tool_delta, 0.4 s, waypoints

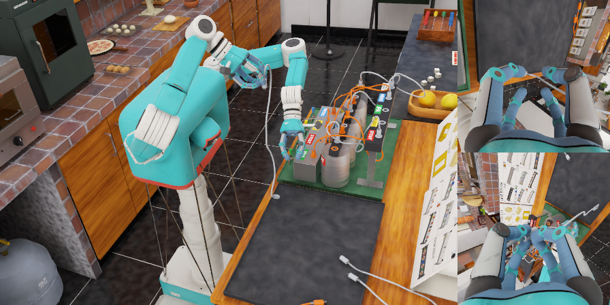R 21 614 1147, 69 70 -17, -36 54 76, 7, tips 0 -14 121, 4 0 116, 0 6 116, -15 0 121. L 113 967 1259, -9 69 -71, 63 -52 -58, 36, tips 0 25 123, 25 0 123, 0 -25 123, -25 0 123. Base. Camera 1138, -7 59 80, 99 11 0

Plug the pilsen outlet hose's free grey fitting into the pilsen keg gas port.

R502502503500500500493t500520487i481500484m500480484r532498473 L500500499500500500501t500500500i500500500m500500500r499500500 B500500500
